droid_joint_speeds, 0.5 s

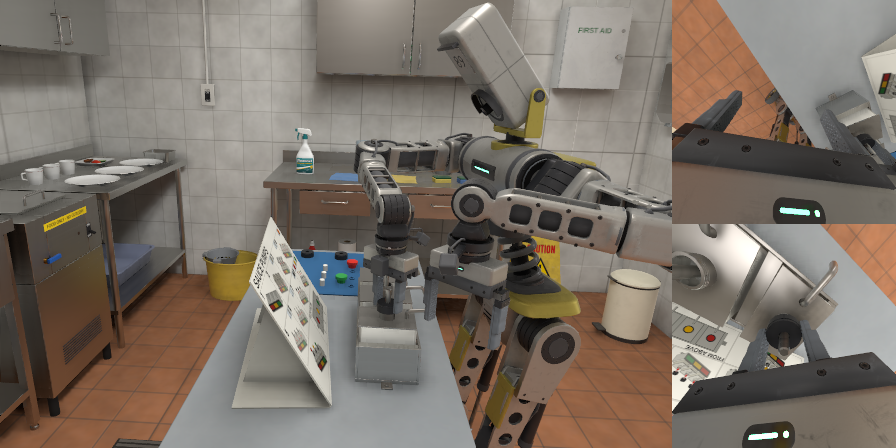R joints 91 -10 -102 81 -87 79 -125, 359 129 154, 0 0 -100, -58 81 0, 44. L joints 124 93 -119 126 -88 95 66, 310 380 233, 1 0 -100, 55 -84 0, 110. Torso joints 466. Base. Camera 629 1033 607, -16 -94 -29, -99 16 2

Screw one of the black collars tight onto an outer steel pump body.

[0.06, -0.01, -0.06, 0.01, 0.07, -0.07, 1.74, 0.65, 0.00, 0.00, 0.00, 0.00, 0.00, 0.01, 0.00, 0.00, -0.002, 0.000, 0.000, 0.000]
